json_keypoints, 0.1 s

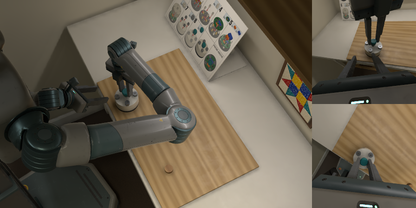R 474 -13 94, -1 0 -100, 30 -96 0, 31. L 379 33 104, 74 6 -67, 9 -100 0, 60. Base. Camera 34 -846 1534, 30 42 -86, 79 -61 -2
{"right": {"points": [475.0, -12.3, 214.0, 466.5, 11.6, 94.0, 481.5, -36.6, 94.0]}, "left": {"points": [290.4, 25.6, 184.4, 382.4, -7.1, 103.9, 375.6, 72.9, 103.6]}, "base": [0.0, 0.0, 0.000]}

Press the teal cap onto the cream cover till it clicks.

{"right": {"points": [474.5, -12.3, 206.2, 467.5, 7.7, 86.3, 480.1, -32.8, 86.2]}, "left": {"points": [290.2, 25.6, 184.4, 382.3, -7.2, 104.1, 375.4, 72.8, 103.7]}}
